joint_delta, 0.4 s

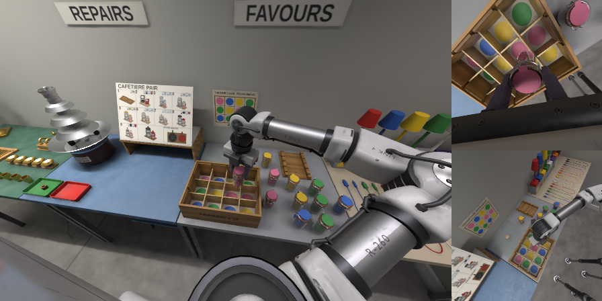R joints 51 108 -83 124 -71 86 89, 615 92 970, -1 0 -100, -27 -96 0, 49. Torso joints 615. Base. Camera 250 26 1413, 70 23 -67, 31 -95 0

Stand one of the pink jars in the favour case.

R318493466386483504694490 B500500500
